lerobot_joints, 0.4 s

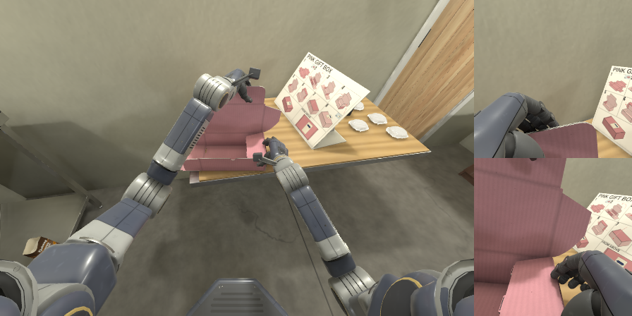R joints 38 20 -59 101 -8 -49 57, 587 -103 848, 48 35 -80, 87 -33 38, 79, tips 14 -1 125, 21 93 126, 4 94 126, -13 94 122, -27 92 108. L joints 1 60 -35 76 14 -59 53, 693 -41 1048, 43 -50 -76, -90 -13 -42, 40, tips 15 -19 124, 21 -74 125, 4 -75 125, -12 -75 122, -27 -77 109. Torso joints 507. Base. Head 0 49. Camera 111 -1 1366, 66 0 -75, 0 -100 0
{"right_j1.pos": 37.7, "right_j2.pos": 19.9, "right_j3.pos": -59.5, "right_j4.pos": 101.1, "right_j5.pos": -7.9, "right_j6.pos": -49.3, "right_j7.pos": 57.5, "right_grip.pos": 82, "right_thumb_x.pos": 14.5, "right_thumb_y.pos": -0.8, "right_thumb_z.pos": 124.6, "right_index_x.pos": 20.7, "right_index_y.pos": 93.1, "right_index_z.pos": 125.8, "right_middle_x.pos": 4.3, "right_middle_y.pos": 93.7, "right_middle_z.pos": 125.7, "right_ring_x.pos": -12.8, "right_ring_y.pos": 94.2, "right_ring_z.pos": 121.9, "right_little_x.pos": -26.6, "right_little_y.pos": 91.8, "right_little_z.pos": 108.2, "left_j1.pos": 0.9, "left_j2.pos": 60.5, "left_j3.pos": -34.7, "left_j4.pos": 75.8, "left_j5.pos": 13.5, "left_j6.pos": -59.0, "left_j7.pos": 52.9, "left_grip.pos": 42, "left_thumb_x.pos": 14.8, "left_thumb_y.pos": -19.2, "left_thumb_z.pos": 124.4, "left_index_x.pos": 21.1, "left_index_y.pos": -74.4, "left_index_z.pos": 125.5, "left_middle_x.pos": 3.8, "left_middle_y.pos": -74.5, "left_middle_z.pos": 125.3, "left_ring_x.pos": -12.2, "left_ring_y.pos": -75.0, "left_ring_z.pos": 121.8, "left_little_x.pos": -27.4, "left_little_y.pos": -76.8, "left_little_z.pos": 109.2, "t1.pos": 507.1, "forward.pos": 0.0, "left.pos": 0.0, "turn_left.pos": 0.0, "pan.pos": 0.0, "tilt.pos": 48.8}

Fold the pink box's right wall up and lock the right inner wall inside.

{"right_j1.pos": 36.6, "right_j2.pos": 19.8, "right_j3.pos": -59.5, "right_j4.pos": 99.8, "right_j5.pos": -8.5, "right_j6.pos": -49.1, "right_j7.pos": 58.3, "right_grip.pos": 80, "right_thumb_x.pos": 14.6, "right_thumb_y.pos": -0.2, "right_thumb_z.pos": 124.7, "right_index_x.pos": 20.5, "right_index_y.pos": 93.4, "right_index_z.pos": 124.9, "right_middle_x.pos": 5.0, "right_middle_y.pos": 90.0, "right_middle_z.pos": 126.5, "right_ring_x.pos": -12.8, "right_ring_y.pos": 94.2, "right_ring_z.pos": 121.9, "right_little_x.pos": -27.4, "right_little_y.pos": 95.2, "right_little_z.pos": 106.4, "left_j1.pos": 0.9, "left_j2.pos": 60.5, "left_j3.pos": -34.7, "left_j4.pos": 75.5, "left_j5.pos": 13.7, "left_j6.pos": -58.8, "left_j7.pos": 52.8, "left_grip.pos": 42, "left_thumb_x.pos": 15.1, "left_thumb_y.pos": -18.9, "left_thumb_z.pos": 124.2, "left_index_x.pos": 21.1, "left_index_y.pos": -74.7, "left_index_z.pos": 125.5, "left_middle_x.pos": 4.5, "left_middle_y.pos": -74.3, "left_middle_z.pos": 125.3, "left_ring_x.pos": -12.2, "left_ring_y.pos": -75.1, "left_ring_z.pos": 121.8, "left_little_x.pos": -27.6, "left_little_y.pos": -77.1, "left_little_z.pos": 109.3, "t1.pos": 506.9, "forward.pos": 0.0, "left.pos": -0.1, "turn_left.pos": 0.0, "pan.pos": 0.0, "tilt.pos": 48.8}
